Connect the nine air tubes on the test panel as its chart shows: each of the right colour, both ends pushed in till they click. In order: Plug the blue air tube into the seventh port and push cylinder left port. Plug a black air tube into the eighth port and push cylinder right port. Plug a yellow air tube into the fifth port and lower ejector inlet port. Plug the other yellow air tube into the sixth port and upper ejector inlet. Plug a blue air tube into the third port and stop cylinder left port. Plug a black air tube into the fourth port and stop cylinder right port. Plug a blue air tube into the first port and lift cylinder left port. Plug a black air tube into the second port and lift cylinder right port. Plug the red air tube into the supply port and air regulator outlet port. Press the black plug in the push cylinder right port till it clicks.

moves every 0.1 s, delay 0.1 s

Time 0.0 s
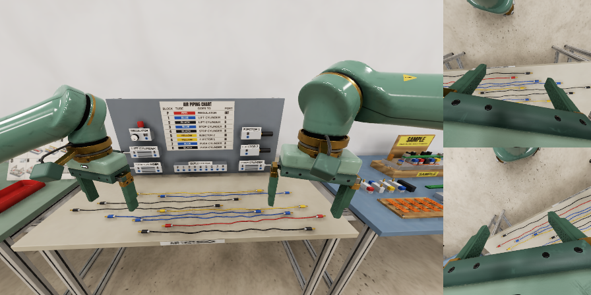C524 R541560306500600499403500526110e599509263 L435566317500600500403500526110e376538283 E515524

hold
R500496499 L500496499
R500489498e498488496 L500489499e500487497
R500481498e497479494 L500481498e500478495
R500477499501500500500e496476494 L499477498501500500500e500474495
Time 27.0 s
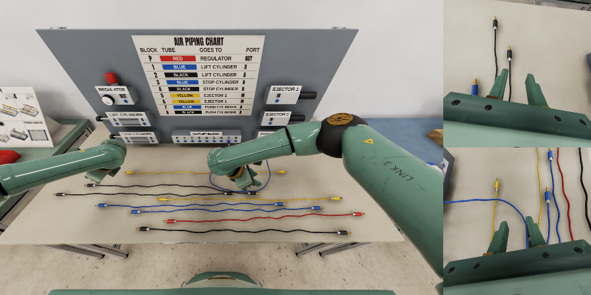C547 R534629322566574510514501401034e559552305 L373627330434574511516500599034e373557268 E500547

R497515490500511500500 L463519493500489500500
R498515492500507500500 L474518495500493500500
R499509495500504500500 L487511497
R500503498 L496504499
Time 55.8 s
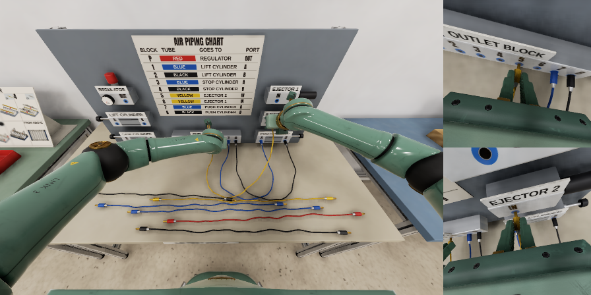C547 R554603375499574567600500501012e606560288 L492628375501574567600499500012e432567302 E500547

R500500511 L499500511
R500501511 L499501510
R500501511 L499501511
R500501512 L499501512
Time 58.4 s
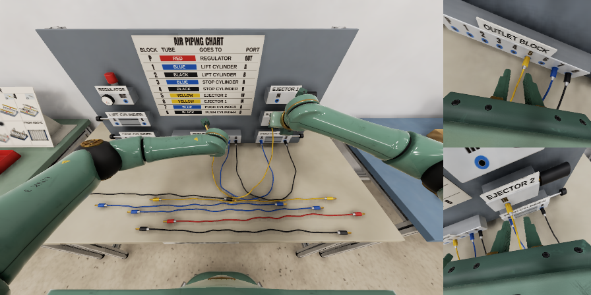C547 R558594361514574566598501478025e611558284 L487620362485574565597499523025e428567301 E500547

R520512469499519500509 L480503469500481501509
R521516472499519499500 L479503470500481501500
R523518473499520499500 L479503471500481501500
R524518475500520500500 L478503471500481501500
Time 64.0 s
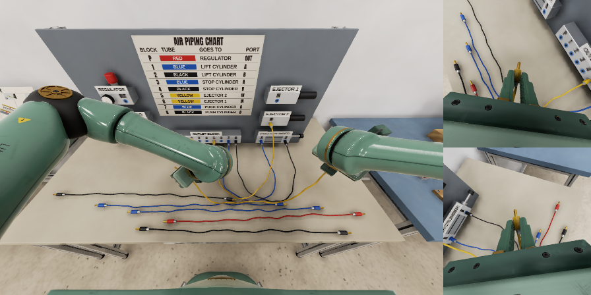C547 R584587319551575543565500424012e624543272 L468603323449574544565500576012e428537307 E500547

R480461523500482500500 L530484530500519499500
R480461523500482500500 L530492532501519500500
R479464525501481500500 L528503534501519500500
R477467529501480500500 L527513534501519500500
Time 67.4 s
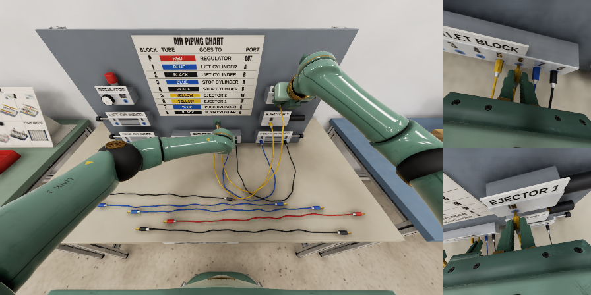C547 R554575374499574567600500502012e603559290 L501628375501574567600500499012e440567302 E500547

hold
R500500505 L500499504
R499500508 L499499508
R500500510 L499499511
R500500510 L500500511
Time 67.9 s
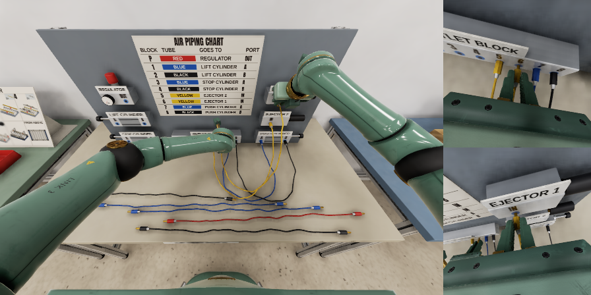C547 R554575376499574567600500501012e601559292 L501628376501574567600500499012e442567302 E500547

R500501510 L500500511
R500501512 L499500512
hold
hold
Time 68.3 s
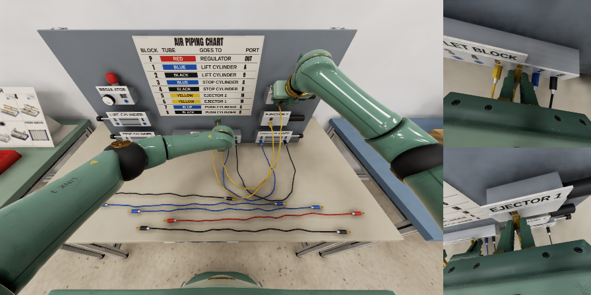C547 R554575379499575566600500502012e600558293 L501628379501575566600500499012e444567303 E500547

R500501504 L500500505
R500500501 L500500502
R500500499 L500499500
R500500498 L499499499
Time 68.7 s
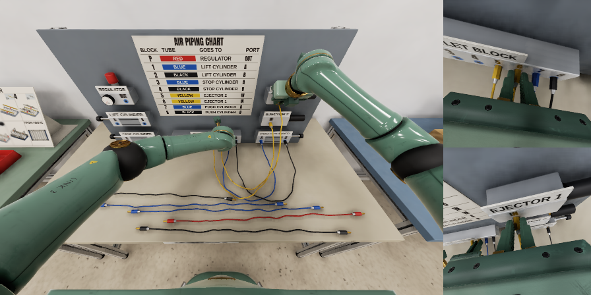C547 R554575377499575567600500501012e601558292 L501628377501574567600500499012e442567302 E500547

L499499499
hold
hold
R500500499500500500513 L500499499500500500513
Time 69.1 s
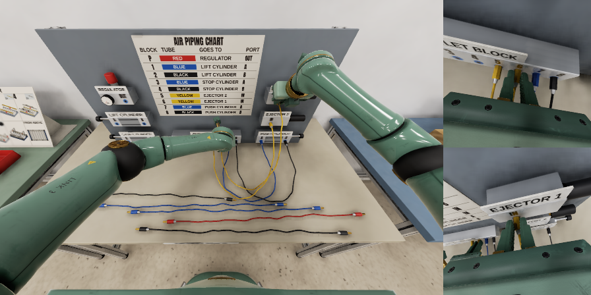C547 R554575377499574567600501502012e601559291 L501628377501574567600500499012e442567302 E500547

hold
hold
hold
R500494494500501500500 L499494494500499500500
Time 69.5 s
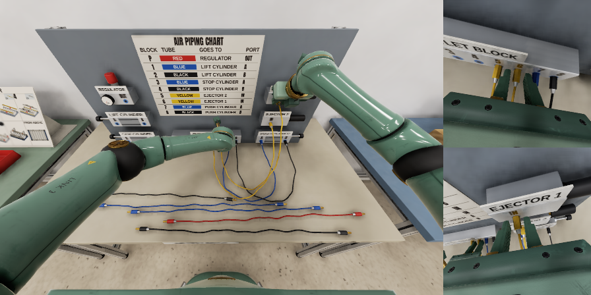C547 R554575377499574567600501502025e601559291 L501628377501574567600500499025e442567302 E500547

R500484484500502500500 L499484485500497500500
R502479474500506500500 L496478475500493500500
R506481467500513499500 L490478468500487500500e487495501
R510489465499517499500 L483484466500483500500
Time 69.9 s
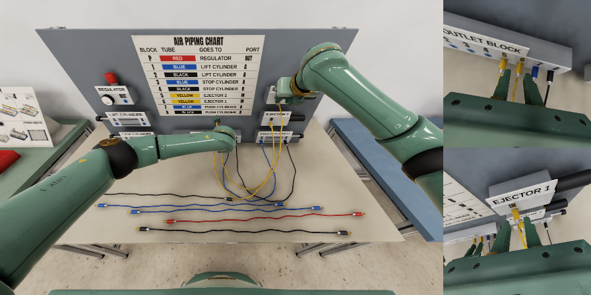C547 R555568368506574567600500492025e604555290 L499620368494574567600499509025e436565302 E500547

R514497464499518500500 L477489466500482501500
R517506465499519500500 L473493466500481501500
R519511467500519500500 L472494467500481501500
R520516469499519500509 L472495468500481500509
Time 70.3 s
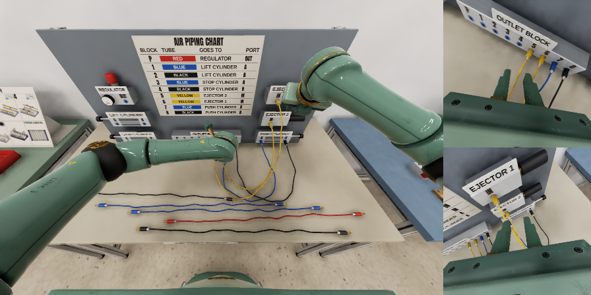C547 R562570353523573564594501466025e610552287 L488617354477574563594499535025e430568301 E500547

R520521471499519500500 L472496467500481500500
R520523473499519500500 L471496468500481501500e489504497
R520523473499519500500 L470496470500481501500e489490503
R520523474499519500500 L469495472500481501500e488472509
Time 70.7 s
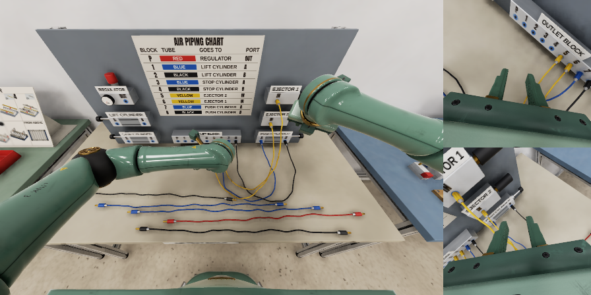C547 R570579341539574555581501442034e614550283 L475615340461574555581499559034e425568300 E500547

R520523474499519500500e507487495 L466495472499481500500e489459512
R521523474500519500500e507481496 L465495473499480500500e490454511
R521523473500519500500e506481496 L464495473499480501500e491459507
R521523474499519500500e504488497 L465495473499480501500e489468503
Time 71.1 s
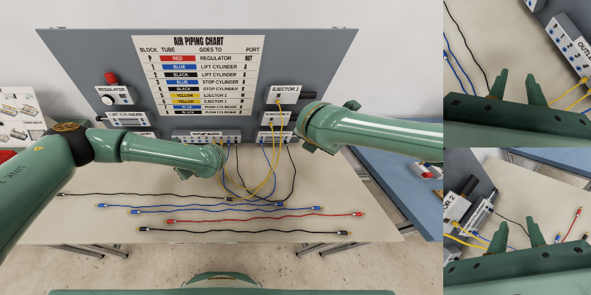C547 R579589330552574543562501422034e617544281 L461613329448574543562499578034e420551304 E500547

R521523474499519500500e504492497 L464495473499480500500e486474499
R520523475499519500500e503491497 L464495474499480500500e485478498
R520523474499519500500e503493496 L464494474499481500500e483480496
R520524474500519500500 L464496473499481500500e480484493
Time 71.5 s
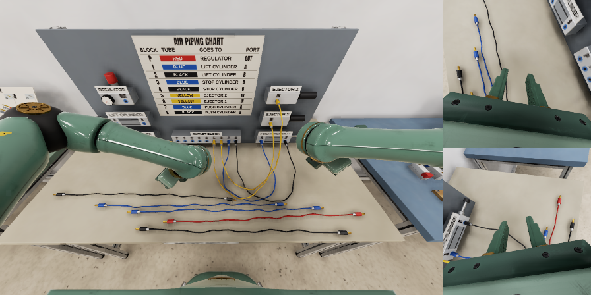C547 R588599319562574526538500408034e619541279 L446611318439574527539499592034e412542303 E500547

R520524475500518501500 L465496474500480500500e477486491
R519525477499518501500 L465501475500480501500
R518527479499518500500 L466508475499481501500
R515527483500516500500 L471515479499484500500
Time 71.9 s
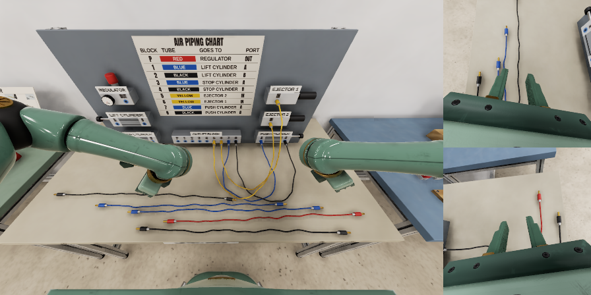C547 R596610309567574508512500401034e621544276 L431612308433574509512499599034e402539299 E500547

R512525487500512500500 L479519485500488500500
R507518492500507500500 L488516491500493500500
L495508496
R500501499 L499501499500499500500
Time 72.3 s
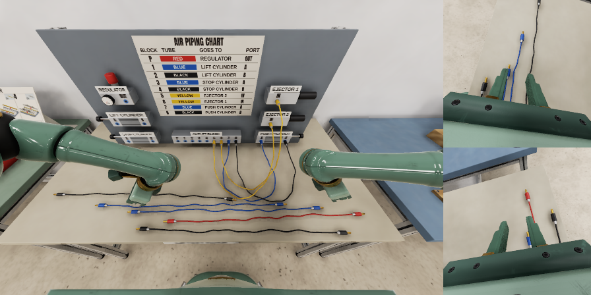C547 R599618305567574500500500400034e621548275 L425618304433574501500499600034e398542296 E500547

hold
L500500499
hold
B500501500
B500507500
B501518500
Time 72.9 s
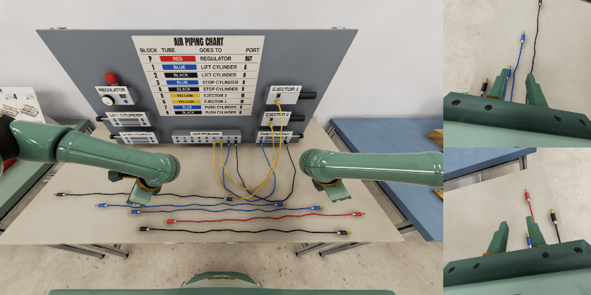C547 R599618305567574500500500400034e620548275 L425618304433574501500499600034e397542296 E500547

L498500500 B501530500
B501541501
B501549501
B502552500
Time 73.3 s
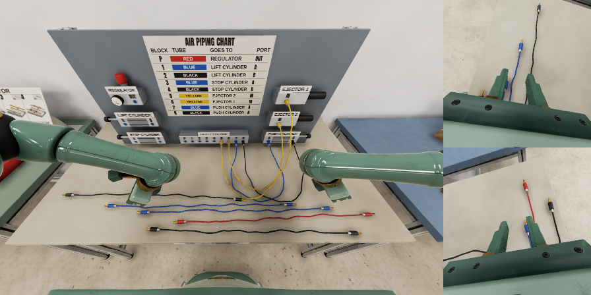C547 R599618305567574500500500400034e618548275 L425618304433574501500499600034e395542296 E500547

B502552500
B501549501
B501542501
R501500499 B501531500
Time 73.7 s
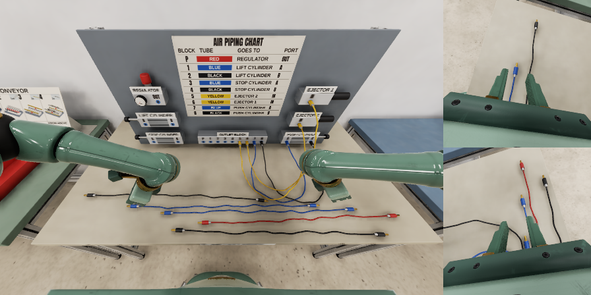C547 R599618305567574500500500400034e620547275 L425618304433574501500499600034e397542296 E500547

B501519500
hold
hold
hold
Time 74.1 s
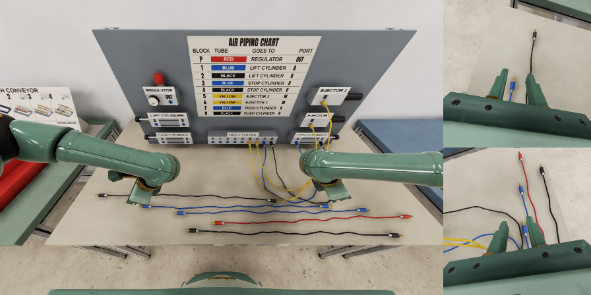C547 R599618305567574500500500400034e621548275 L425618304433574501500499600034e398542296 E500547

hold
hold
hold
hold
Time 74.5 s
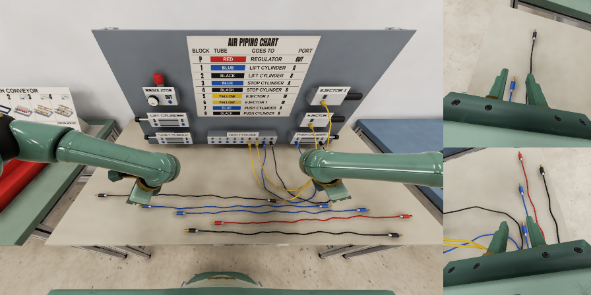C547 R599618305567574500500500400034e621548275 L425618304433574501500499600034e398542296 E500547

R501510499 L501510500
R501521499 L501521500
R501528499 L501528500
R502530499 L502530500500501500500
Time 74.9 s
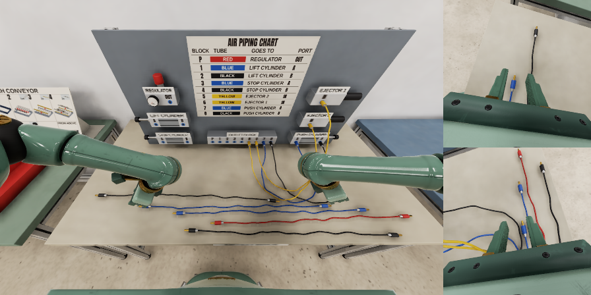C547 R600624305567574500500500400034e620552275 L425624304433574500500499600034e400548296 E500547

R502528499500500501500 L502527500
R501522499 L502521500
R501512499 L501512500
hold
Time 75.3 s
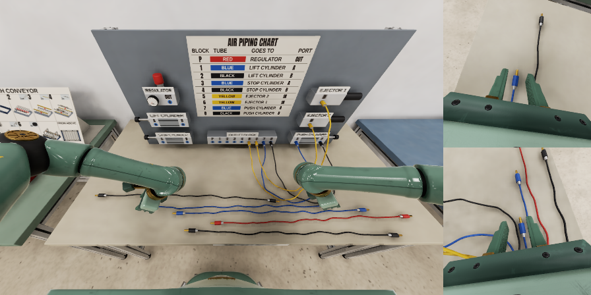C547 R600635305567574500500500400034e619557275 L426635304433574501501500600034e402556296 E500547

hold
hold
hold
hold
R499499500
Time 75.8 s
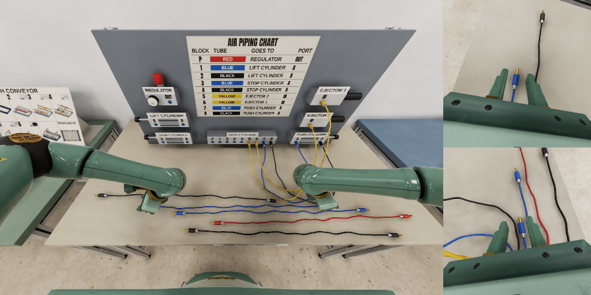C547 R600635305567575500500500400034e619557275 L426635304433574501501500600034e402556296 E500547

hold
hold
hold
R498507498500500500482 L499507500499500500487
R497514496 L500515501
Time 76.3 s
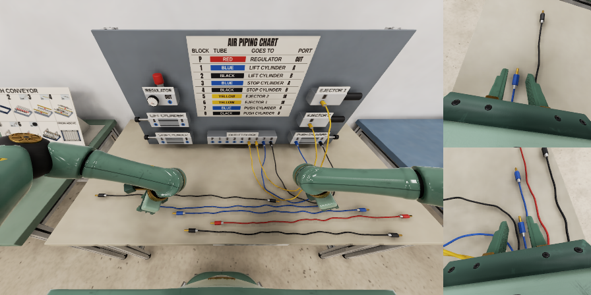C547 R600635305567575500500500400029e618558276 L426635305433574501501500600033e402557296 E500547

R498517497 L501517501e503515497
R499515498 L501515501500499500500e502515496
R500512499 L500512500
R499508500 L500509500
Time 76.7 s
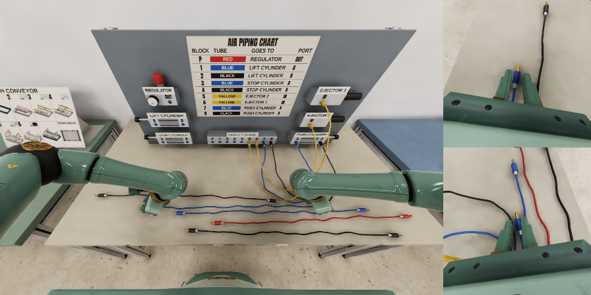C547 R599642304567574500500500400016e617562276 L426642305433574499500501600021e403563294 E500547

R500505499
R500502499
R500501499
R500501499500500500484 L500501500500500500479
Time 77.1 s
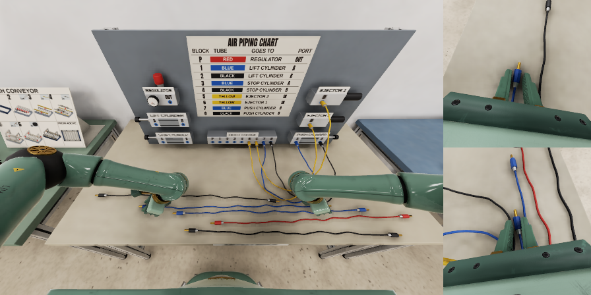C547 R599644304567574500500500400016e616563276 L426644305433574499500501600021e403563294 E500547

hold
L500501499
hold
R500499499 L500499499
R498488499 L502488499
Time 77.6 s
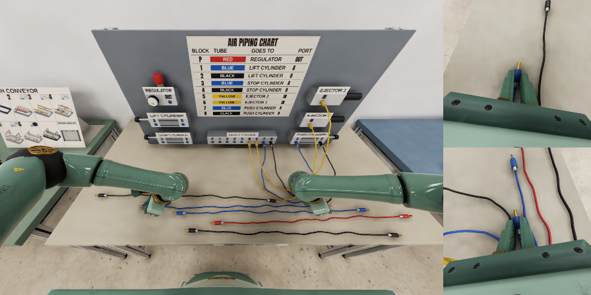C547 R599644304567574500500501400012e616563276 L426644305433574500500500600012e403563294 E500547

R496477499 L504476499
R496472499 L505472499
R496475499 L504475500
R498484499 L503485500500500500500
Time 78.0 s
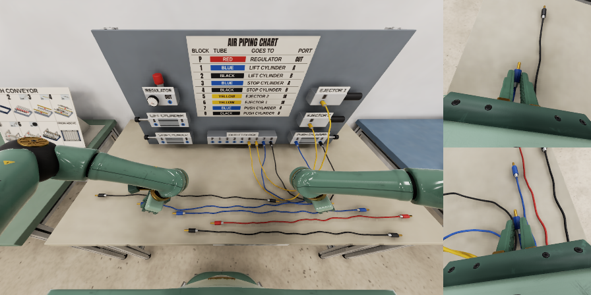C547 R598634304567575500500501400012e618557277 L428635305433574500500500600012e403555297 E500547

L501494500
hold
R499500500
hold
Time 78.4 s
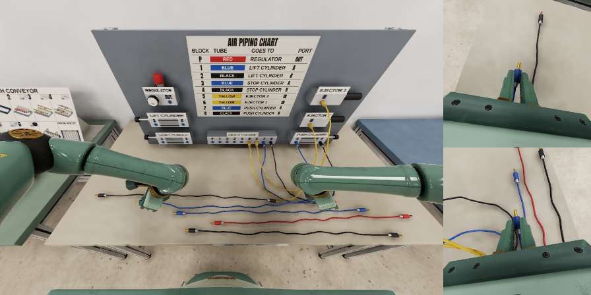C547 R597632304567574500500500400012e618556277 L428632305433574500500501600012e403554297 E500547

hold
R495491489500497500500 L504492490500502500500
R488481481500494500500 L508483482500505500500
R479470486500489499500 L508475489500510500500
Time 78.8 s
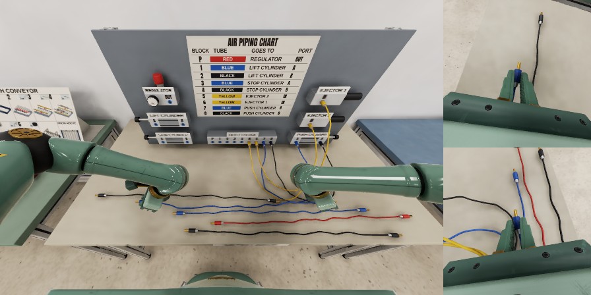C547 R596629301567574502503500400012e619554276 L429630302433574501503500600012e404551298 E500547

R472463498499485499500 L506471504500515500500
R468460510499482499500 L503471516500518501500e495482500
R468461517500481499500 L501473522500519501500e490487496
R466464522500481500500e479472523 L500474525500519500500e486490493
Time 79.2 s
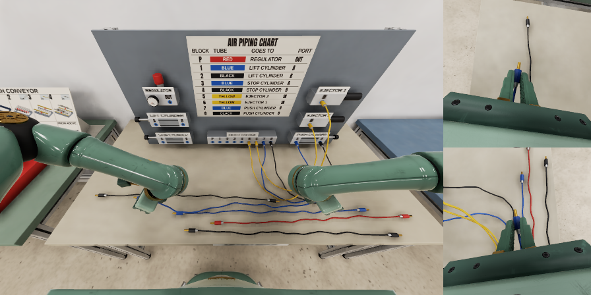C547 R584614301565574517526500403012e614545284 L432618305435574517525500597012e402544298 E500547

R465468524500481500500 L500475526500519500500e484493491
R463472526500481499500e476478520 L499476527500519501500e482497489
R462476528500481500500e476482517 L498476528500519501500
R460481529500482500500e479494515 L498478528500518500500
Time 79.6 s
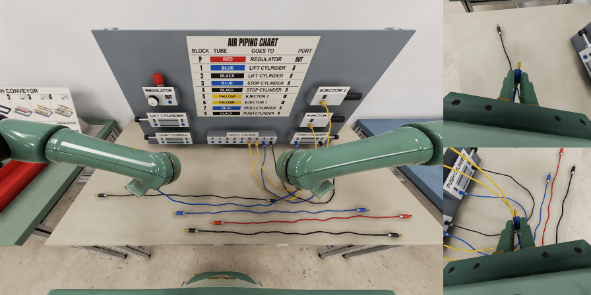C547 R569602312558574534552499414012e604535293 L432608317442574534551501586012e394542293 E500547

R459486529500481500500e480505513 L499479529500518500500
R459490530500481500500e483514511 L499483531501519500500
R459493531501481501500e484519509 L498488533501519500500
R460499532501481501500e485527507 L497497534500519500500
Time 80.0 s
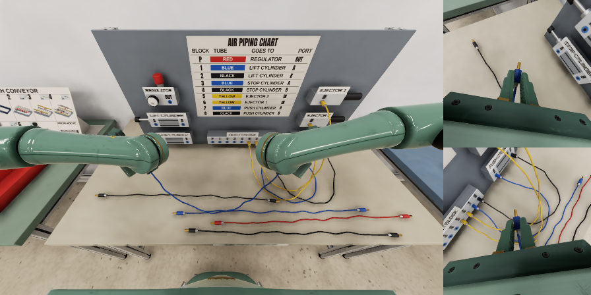C547 R551596325546574548573499431012e595539298 L431599330454574548573501569012e386546287 E500547

R462506533501481500500 L497505533500519500500
R464514534501480500500 L498514532501520499500
R466521533501480501500 L498520530501520499500
R471528531501481501500 L498525526501519499500
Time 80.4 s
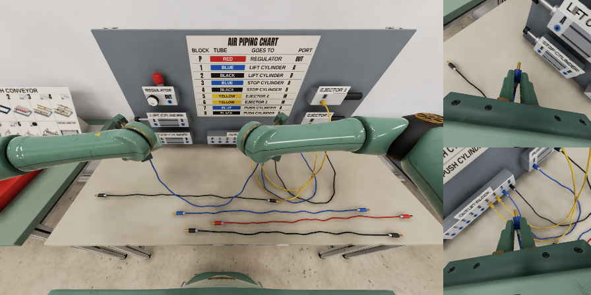C547 R535599340531575559589499454012e589554299 L430602344468575559589501546012e382551281 E500547

R474534530501480501500 L499528524501519499500
R476536529501480501500 L499529523500520499500
R476537530501480501500 L498530523500520499500
R478537530501481500500 L498530523500519499500
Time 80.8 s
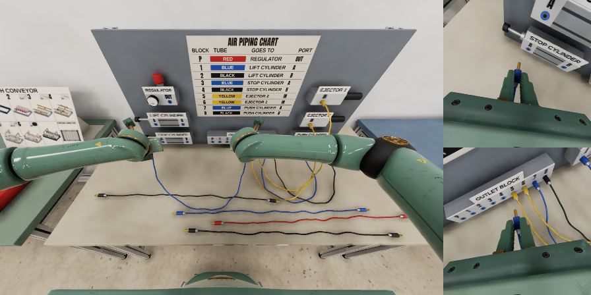C547 R523614353514575565598499480012e584563298 L429614355486574565598501520012e379555278 E500547

R481536530500483500500 L498530523500517499500
R486531527500489501500 L500527523500511499500
R491524521 L501523520e513506512
R496514511 L501514511
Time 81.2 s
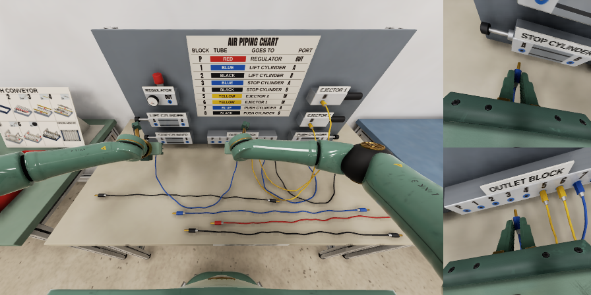C547 R516628365501575566600499500012e577567299 L429626365500574567600501500012e383558280 E500547

R500505503 L500505503
L501501499500500500500
L501500499
hold
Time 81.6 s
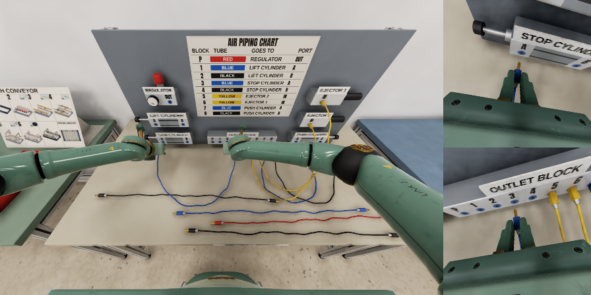C547 R515630367500574567600500500012e577568299 L429628367500574567600500500012e384559281 E500547

hold
R501500499
L500500499
hold
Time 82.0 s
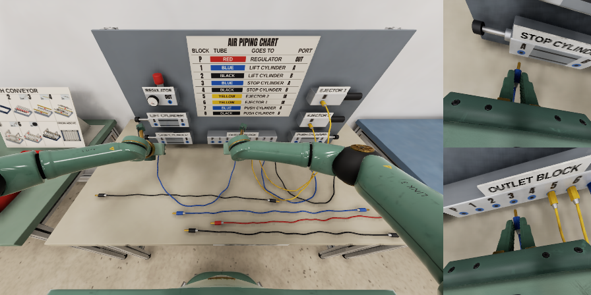C547 R515631367500575567600500500012e577568299 L429629367500574567600500500012e384559281 E500547

hold
hold
R500497504500499500500 L500499507
R500496508 L500499513
R500497508501499500500 L500499512500501500500
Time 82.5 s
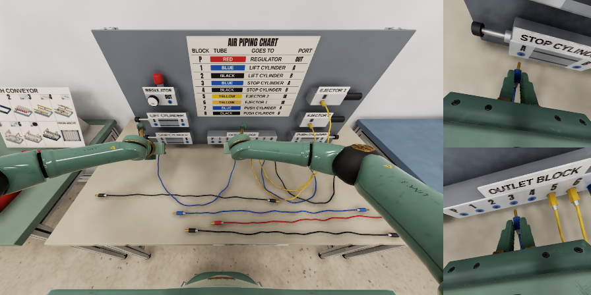C547 R515630369500575567600500501012e576567299 L429629370500574567600500500012e385559283 E500547

R500498506 L500499507
R501498505 L500498505
R500499504 L500499504
R500500504 L500500504
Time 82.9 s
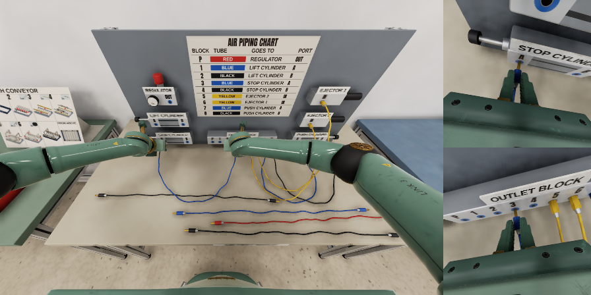C547 R515630371499574567600500501012e575567299 L429628373500574567600500499012e387559284 E500547

R500499504 L500499504
hold
R500499501
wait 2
R500499505 L500499505
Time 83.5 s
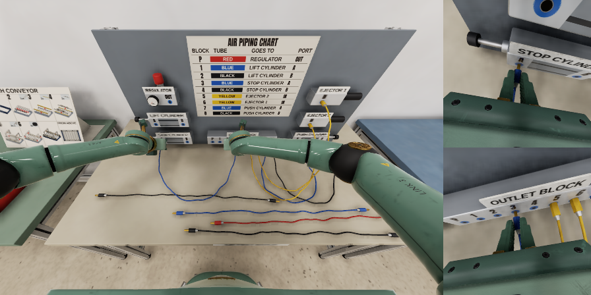C547 R516630372500574567600500501012e575567300 L429629374500575567600500499012e387558285 E500547

R500499509 L500499509
R500499510 L500500510
R500500510 L500500510
R500500511 L500500511
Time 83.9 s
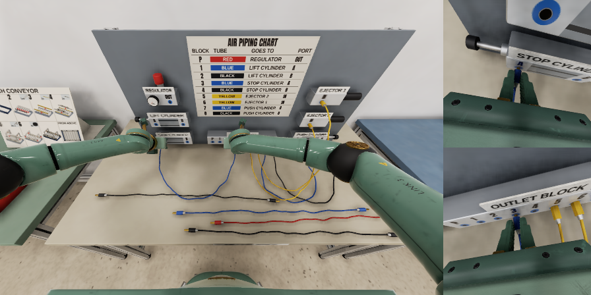C547 R515630374500575566600499501012e573566301 L429629376500575566600500499012e389559287 E500547

R500500512 L500501512
hold
hold
R500500505 L500500505
